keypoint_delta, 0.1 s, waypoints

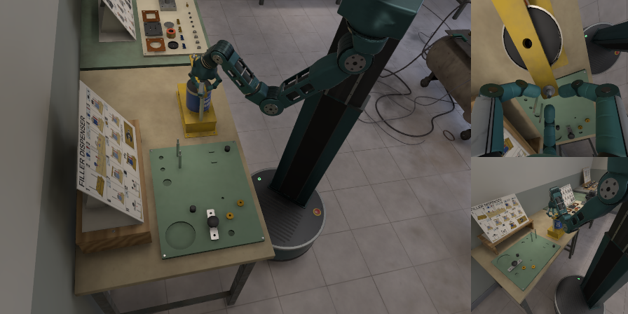R -2 969 1036, 1 100 2, 79 1 -61, 32, tips 0 -25 137, 21 12 137, -21 12 136. Base. Camera 1974, 11 80 59, 99 -13 0

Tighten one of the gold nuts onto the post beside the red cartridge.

R500482500503501497496501503t500500500i500500500m500500500 B500500500
